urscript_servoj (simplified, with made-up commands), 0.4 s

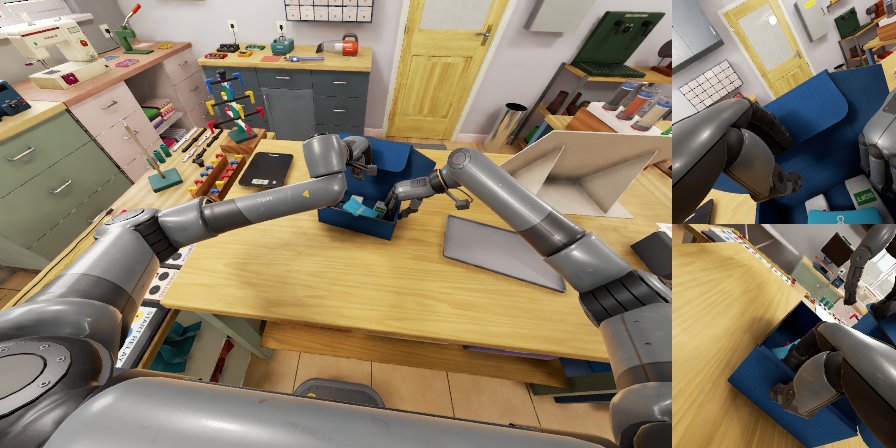R joints 45 49 -40 89 101 -67 -54, 595 -120 65, 1 16 -99, 8 98 16, 3, tips 18 35 123, 24 56 125, 6 54 124, -13 53 120. L joints 53 43 -58 109 19 -59 71, 645 -8 185, 33 -24 -92, -91 19 -37, 32, tips 17 -22 124, 26 -71 125, 6 -71 124, -15 -71 121. Torso joints 713. Base. Head 7 50. Camera 125 9 564, 64 7 -77, 11 -99 0
right: servoj([0.7842, 0.8545, -0.6897, 1.5496, 1.7657, -1.1777, -0.9391])
right: rq_move(247)
right: set_thumb([0.018, 0.035, 0.123])
right: set_index([0.024, 0.056, 0.125])
right: set_middle([0.006, 0.054, 0.124])
right: set_ring([-0.013, 0.053, 0.120])
left: servoj([0.9260, 0.7552, -1.0075, 1.9077, 0.3250, -1.0352, 1.2466])
left: rq_move(170)
left: set_thumb([0.017, -0.022, 0.124])
left: set_index([0.026, -0.071, 0.125])
left: set_middle([0.006, -0.071, 0.124])
left: set_ring([-0.015, -0.071, 0.121])
set_torso([0.713])
set_base([0.000, 0.000, 0.0000])
set_head([0.1137, 0.8775])

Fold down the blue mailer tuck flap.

right: servoj([0.7843, 0.8474, -0.6941, 1.5359, 1.7648, -1.1790, -0.9490])
right: rq_move(255)
right: set_thumb([0.020, 0.064, 0.110])
right: set_index([0.022, 0.035, 0.115])
right: set_middle([0.006, 0.046, 0.120])
right: set_ring([-0.013, 0.051, 0.119])
left: servoj([0.9602, 0.8581, -0.9627, 2.1455, 0.5811, -1.2417, 1.2448])
left: rq_move(171)
set_torso([0.712])
set_base([0.000, 0.000, 0.0001])
